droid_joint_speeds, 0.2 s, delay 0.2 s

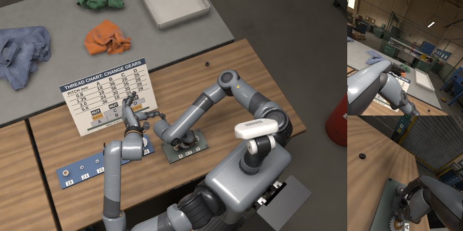R joints 70 29 -92 101 91 -101 -144, 395 -62 930, 0 -1 -100, -61 -79 1, 34, tips 17 22 123, 26 72 125, 6 72 125, -13 40 67. L joints 23 61 5 127 -102 58 -103, 485 85 1363, 15 -88 -45, -99 -15 -4, 96, tips 17 13 122, 29 -106 123, 6 -107 125, -18 -107 121. Torso joints 797. Base. Camera -66 464 2581, 32 -31 -89, -69 -72 0

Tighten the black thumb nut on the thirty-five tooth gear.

[0.00, 0.00, 0.00, 0.00, 0.00, 0.00, 0.01, 0.69, 0.000, 0.014, 0.000, -0.002, -0.026, 0.000, 0.000, -0.020, 0.000, 0.000, 0.000, 0.000, -0.01, 0.00, 0.01, 0.00, 0.01, 0.00, -0.01, 0.00, 0.000, 0.000, 0.000, 0.000, 0.000, 0.000, 0.000, 0.000, 0.000, 0.000, 0.000, 0.000, 0.000, 0.000, 0.000, 0.00]
